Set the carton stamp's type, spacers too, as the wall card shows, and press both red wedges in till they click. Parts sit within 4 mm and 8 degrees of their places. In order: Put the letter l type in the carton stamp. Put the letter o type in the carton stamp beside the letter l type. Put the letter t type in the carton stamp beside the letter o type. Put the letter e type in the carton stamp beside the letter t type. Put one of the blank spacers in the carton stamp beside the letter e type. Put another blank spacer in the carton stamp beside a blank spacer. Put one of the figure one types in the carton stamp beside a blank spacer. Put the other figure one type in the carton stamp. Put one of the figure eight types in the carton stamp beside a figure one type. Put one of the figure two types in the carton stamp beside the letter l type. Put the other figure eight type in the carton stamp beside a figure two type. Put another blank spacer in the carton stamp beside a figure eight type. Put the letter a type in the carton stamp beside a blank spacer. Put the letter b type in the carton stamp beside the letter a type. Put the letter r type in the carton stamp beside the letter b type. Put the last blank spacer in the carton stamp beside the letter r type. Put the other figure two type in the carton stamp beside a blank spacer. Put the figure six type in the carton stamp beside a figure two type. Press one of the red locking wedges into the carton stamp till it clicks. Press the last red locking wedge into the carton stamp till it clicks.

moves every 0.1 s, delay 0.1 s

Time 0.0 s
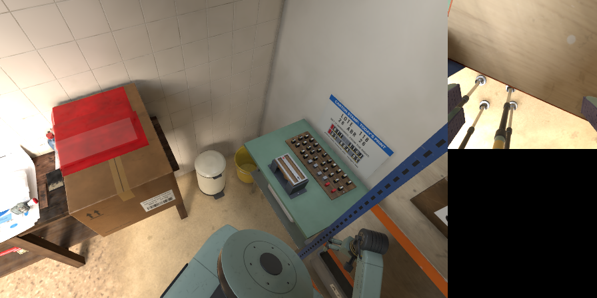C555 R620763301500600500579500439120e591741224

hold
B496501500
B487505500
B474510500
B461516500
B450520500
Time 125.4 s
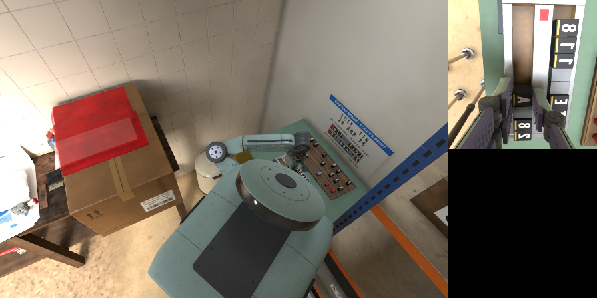C555 R586770405503600502589496546022e496729405

R503502496499500502510
R502500497500500501508
R501500499500500500500
hold
hold
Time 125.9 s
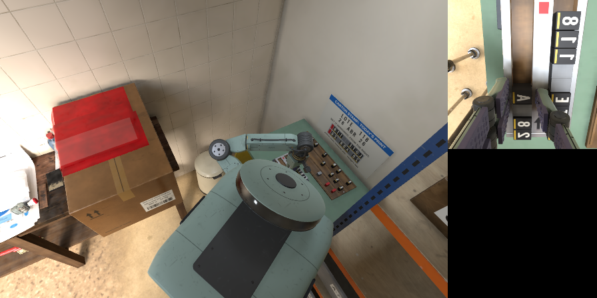C555 R587770404500600500589500545030e499728407

hold
R500490501
R503481504
R511483517
R521491531
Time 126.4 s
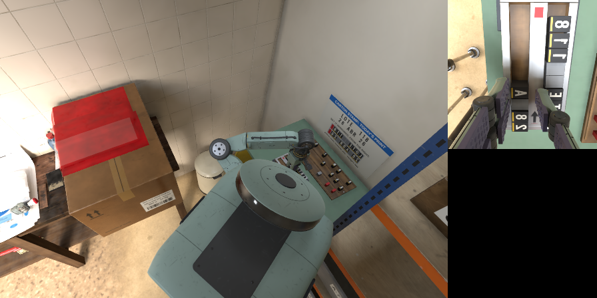C555 R588767404501600500589500545030e499726407

R530497543
R535500549e535496520
R536504552e537498520
R537508554e538502520
R536513552e538505518
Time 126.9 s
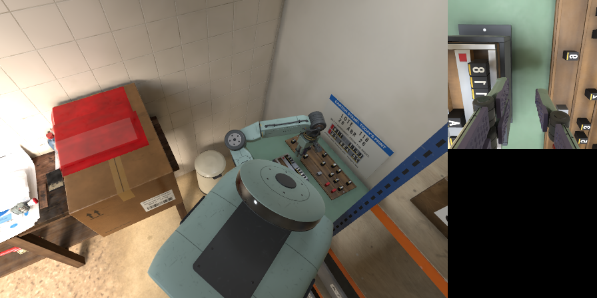C555 R605765429500600499589501545030e516724416

R536516551
R536517552
R535517551
R535518551e546510511
R535520551e548510508
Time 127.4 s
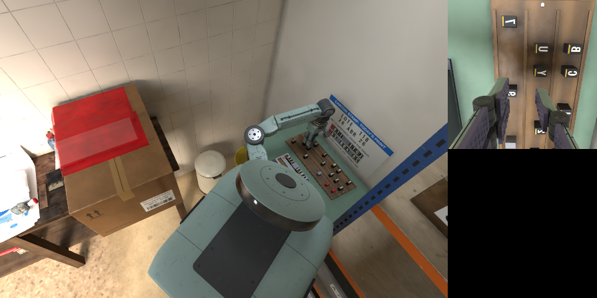C555 R621772453500600499589501545030e538729425

R530525542502501499500e541513506
R522529531e530517505
R512528519e514513503
R504522507e503511503
R501512501e499506502
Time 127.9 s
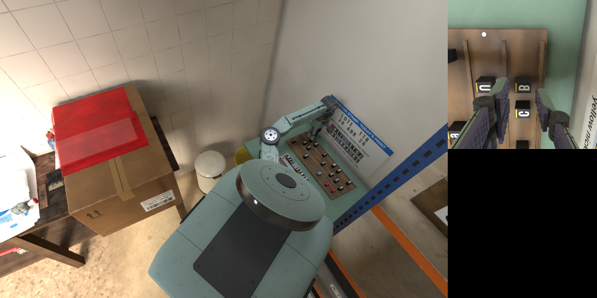C555 R635786473500600499590500544030e557736428

hold
R500501500
hold
R500501500
R500504500
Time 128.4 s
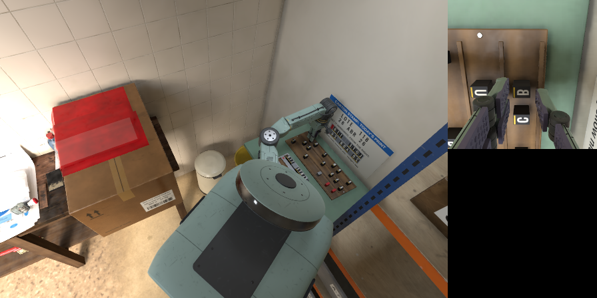C555 R635788473501600500590499544030e556738429

R499508500
R499510500
R500509500
R500506499
R500504499500500500487
